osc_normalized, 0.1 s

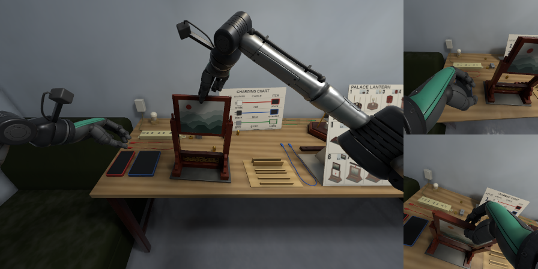R 603 -3 1151, 6 30 -95, 99 -13 3, 11, tips 15 32 124, 24 57 125, 6 58 125, -10 43 56, -22 42 51. L 490 244 1052, 16 -61 -77, -97 -25 0, 20, tips 15 -29 124, 24 -65 126, 6 -64 125, -10 -40 66, -22 -39 59. Base. Head 0 30. Camera 137 0 1335, 81 0 -59, 0 -100 0

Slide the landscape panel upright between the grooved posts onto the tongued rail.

[-0.002, 0.000, -0.112, -0.002, 0.006, -0.001, 1.00, 0.000, 0.000, 0.000, 0.000, 0.000, 0.000, 0.000, 0.000, 0.000, 0.000, 0.000, 0.000, 0.000, 0.000, 0.000, 0.000, 0.000, 0.000, 0.000, 0.000, 0.000, 0.58, 0.000, 0.000, 0.000, 0.000, 0.000, 0.000, 0.000, 0.000, 0.000, 0.000, 0.000, 0.000, 0.000, 0.000, 0.000, 0.000, 0.000, 0.000, 0.000, 0.000]
